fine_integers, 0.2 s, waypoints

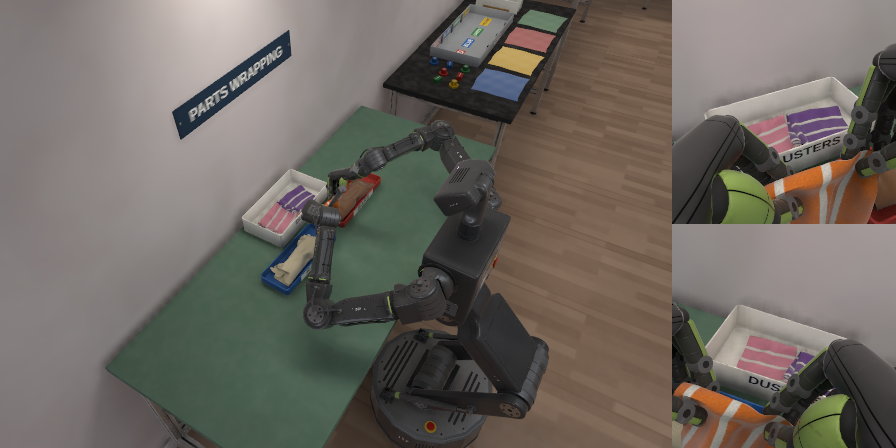R 530 -55 207, 9 39 -92, 100 -5 7, 0, tips 15 36 125, 23 50 126, 4 51 125, -12 47 122, -28 49 110. L 527 20 190, 4 -55 -84, -100 4 -7, 0, tips 15 -37 125, 22 -52 126, 4 -51 126, -12 -47 122, -27 -49 109. Base. Camera -171 995 1407, 38 -57 -73, -84 -54 -1
53020,-5465,20711,-20608,-19990,-5031,0,1525,3602,12468,2338,4962,12552,436,5087,12527,-1233,4691,12163,-2756,4934,10951,52738,1960,18993,18522,-19756,6239,0,1493,-3716,12517,2152,-5189,12592,372,-5085,12601,-1244,-4724,12190,-2722,-4900,10949,0,0,0

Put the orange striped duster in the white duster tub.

53017,-5442,20520,-20080,-20180,-5286,0,1658,5503,11782,2011,3771,12114,391,4573,12318,-1230,4661,12153,-2746,5023,10950,52730,1969,18993,18931,-20267,5695,0,1696,-5886,11696,1976,-3790,11986,447,-4490,12306,-1244,-4790,12168,-2707,-4985,10947,17,-71,-1
